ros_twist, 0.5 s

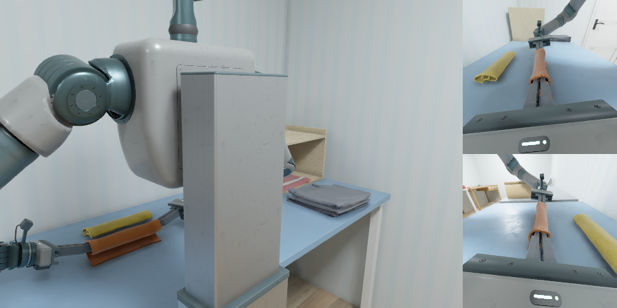R 406 -118 46, -3 97 -25, 98 -2 -17, 5. L 409 104 47, -2 -97 -25, -98 -3 17, 5. Base. Camera -556 467 563, 68 -70 -22, -71 -70 1

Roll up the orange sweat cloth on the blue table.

right_twist: {linear: {x: 0.044, y: 0.000, z: -0.023}, angular: {x: 0.03, y: -0.06, z: 0.00}}
right_gripper: {position: 0.004}
left_twist: {linear: {x: 0.044, y: 0.000, z: -0.022}, angular: {x: -0.02, y: -0.06, z: 0.00}}
left_gripper: {position: 0.004}
cmd_vel: {linear: {x: 0.000, y: 0.000}, angular: {z: 0.000}}
